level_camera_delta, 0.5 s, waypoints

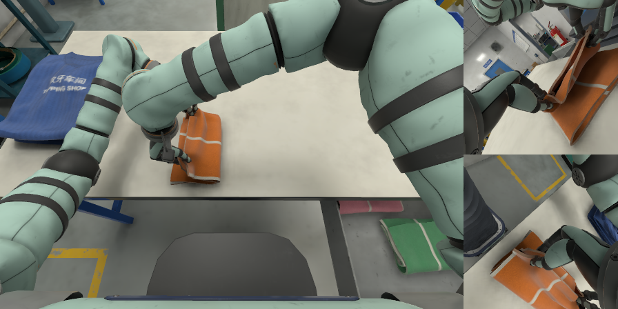R -120 426 196, 50 86 0, -86 50 0, 1, tips 11 26 105, 15 40 104, 4 40 105. L -112 426 351, 37 92 -13, -87 39 31, 1, tips 16 -28 106, 21 -42 105, 7 -41 107. Base. Head 0 53. Camera 1298, 0 89 45, 100 0 0

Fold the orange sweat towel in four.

R494508499500500498499t504522492i501489495m500495497 L494508501499503497499t499476491i495511495m497508495 B500500500
